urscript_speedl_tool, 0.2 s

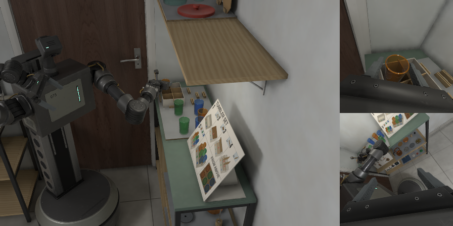R -499 762 1213, 65 73 22, -6 34 -94, 110. L -31 1051 1858, 34 33 88, 93 0 -36, 68. Base. Camera 1964, 0 57 82, 100 0 0

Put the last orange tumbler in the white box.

speedl(in_tool([0.000, 0.000, 0.000, 0.00, 0.00, 0.00]), a=5) # right
rq_move(0) # right
speedl(in_tool([0.090, 0.015, -0.075, -0.08, -0.02, 0.10]), a=5) # left
rq_move(97) # left
set_base([0.000, 0.000, 0.00])
